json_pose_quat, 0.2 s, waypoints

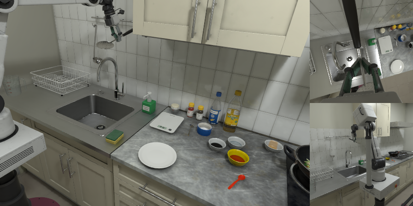R 737 -224 1358, 25 -19 -95, -10 -98 17, 0. Base. Camera -351 -1033 1571, 81 39 -44, 46 -89 6
{"arm": {"position": [0.737, -0.224, 1.358], "rotation": [0.089, 0.987, -0.037, 0.132], "gripper": 0.000}, "base": [0.000, 0.000, 0.000]}

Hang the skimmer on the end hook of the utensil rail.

{"arm": {"position": [0.751, -0.225, 1.328], "rotation": [0.078, 0.970, -0.040, 0.229]}}
